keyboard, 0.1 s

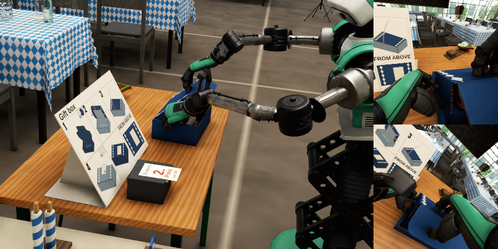R 82 622 1717, -3 100 1, -97 -3 25, 46, tips 15 18 124, 21 78 125, 4 80 125, -13 76 122, -27 78 109. L 22 720 1659, 13 79 60, 99 -6 -14, 30, tips 16 -25 124, 20 -70 126, 4 -69 125, -13 -70 122, -27 -72 110. Base. Camera 811, 3 40 91, 100 -8 0

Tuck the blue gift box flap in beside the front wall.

R> d1 f2 i1 j4 x19 thumb 0 1 0 index 0 -2 0 middle 0 -1 0 ring 0 -1 0
